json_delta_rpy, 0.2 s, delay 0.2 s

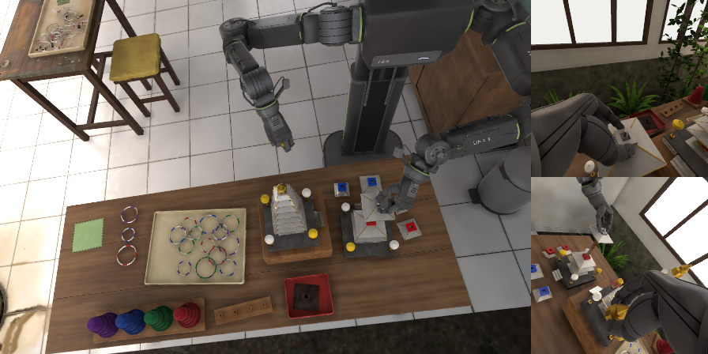R 372 -373 1172, 0 0 -100, 89 45 0, 18, tips 12 24 104, 20 54 105, 5 55 105, -9 36 47, -18 35 43. L 554 -115 1109, 0 -65 -76, -100 -2 1, 12, tips 13 -22 104, 13 -55 105, 6 -38 53, -9 -36 47, -18 -35 43. Base. Camera 892 -304 2073, -41 -13 -90, -1 99 -14

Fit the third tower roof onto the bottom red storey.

{"right": {"grip": 0.04}, "left": {"position": {"x": -0.2, "y": 0.3, "z": -35.9}, "grip": 0.00}}
